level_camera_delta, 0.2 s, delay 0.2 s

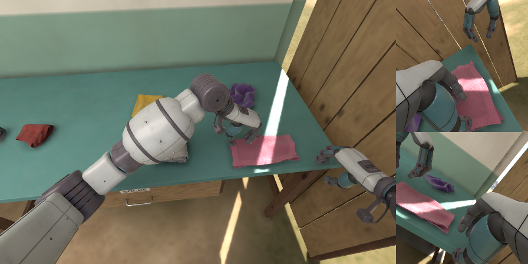R 410 566 293, -3 94 34, -10 -34 94, 35, tips 21 30 153, 30 86 154, 6 86 154. L 152 557 405, 2 100 0, -98 2 -21, 35, tips 22 -30 153, 30 -86 155, 6 -86 155. Base. Head -6 52. Camera 1450, 0 78 62, 100 0 0

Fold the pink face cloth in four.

R508506487501500500501t500500500i500500500m500500500 L504508500500512499501t499500500i500500500m500500500 B500500500 E500500
